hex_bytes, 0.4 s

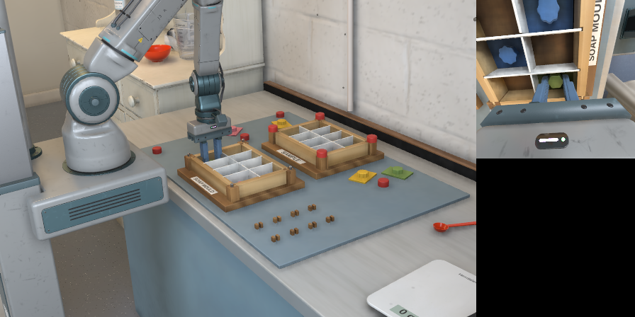R -109 695 1612, 0 100 0, -86 0 -51, 26. Base. Camera 742, -2 39 92, 100 5 0

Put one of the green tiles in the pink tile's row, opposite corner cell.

7FD80383E800800800D9E800800800
